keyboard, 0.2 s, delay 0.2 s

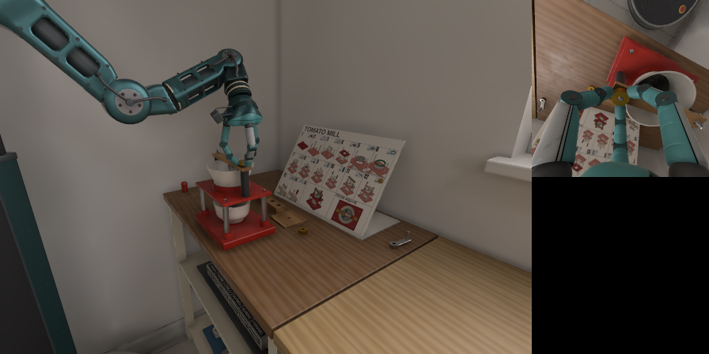R -59 185 695, 0 100 0, -45 0 89, 24, tips 0 -21 152, 18 10 152, -18 10 152. Base. Camera 420, 0 32 95, 100 1 0

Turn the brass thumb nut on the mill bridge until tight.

> r1 q24 z12 thumb 0 -7 1 index 7 4 0 middle -6 4 0
